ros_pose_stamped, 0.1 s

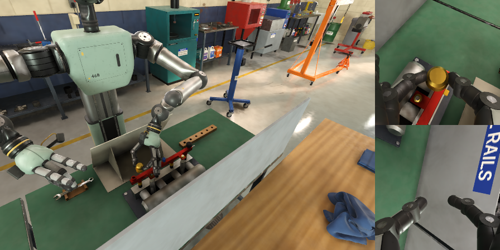R 579 -314 352, 63 39 -67, 61 29 74, 29, tips 0 -24 145, 23 102 130, 0 23 147, -23 102 130. L 527 -76 215, 31 -67 -68, -90 -44 1, 23, tips 0 21 144, 23 -85 142, 0 -20 146, -23 -77 145. Base. Camera 1022 -284 833, -58 54 -61, 65 76 5
right_pose: {position: {x: 0.5788, y: -0.3142, z: 0.3518}, orientation: {x: 0.475, y: 0.781, z: 0.362, w: 0.187}}
right_gripper: {position: 0.0290}
right_thumb: {thumb_x: 0.0000, thumb_y: -0.0241, thumb_z: 0.1449}
right_index: {index_x: 0.0230, index_y: 0.1023, index_z: 0.1295}
right_middle: {middle_x: 0.0000, middle_y: 0.0226, middle_z: 0.1467}
right_ring: {ring_x: -0.0230, ring_y: 0.1021, ring_z: 0.1295}
left_pose: {position: {x: 0.5273, y: -0.0762, z: 0.2152}, orientation: {x: 0.778, y: -0.482, z: 0.338, w: 0.218}}
left_gripper: {position: 0.0234}
left_thumb: {thumb_x: 0.0000, thumb_y: 0.0215, thumb_z: 0.1445}
left_index: {index_x: 0.0230, index_y: -0.0849, index_z: 0.1425}
left_middle: {middle_x: 0.0000, middle_y: -0.0196, middle_z: 0.1461}
left_ring: {ring_x: -0.0230, ring_y: -0.0774, ring_z: 0.1448}
base: {forward: 0.0000, left: 0.0000, turn_left: 0.000}

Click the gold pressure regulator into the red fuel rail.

right_pose: {position: {x: 0.5786, y: -0.3139, z: 0.3520}, orientation: {x: 0.474, y: 0.781, z: 0.361, w: 0.187}}
right_thumb: {thumb_x: 0.0000, thumb_y: -0.0240, thumb_z: 0.1450}
right_index: {index_x: 0.0230, index_y: 0.1022, index_z: 0.1296}
right_middle: {middle_x: 0.0000, middle_y: 0.0220, middle_z: 0.1467}
right_ring: {ring_x: -0.0230, ring_y: 0.1024, ring_z: 0.1293}
left_pose: {position: {x: 0.5191, y: -0.1029, z: 0.2003}, orientation: {x: 0.771, y: -0.493, z: 0.338, w: 0.221}}
left_gripper: {position: 0.0082}
left_thumb: {thumb_x: 0.0000, thumb_y: 0.0034, thumb_z: 0.1375}
left_index: {index_x: 0.0230, index_y: -0.0848, index_z: 0.1426}
left_middle: {middle_x: 0.0000, middle_y: 0.0084, middle_z: 0.1340}
left_ring: {ring_x: -0.0230, ring_y: -0.0775, ring_z: 0.1448}
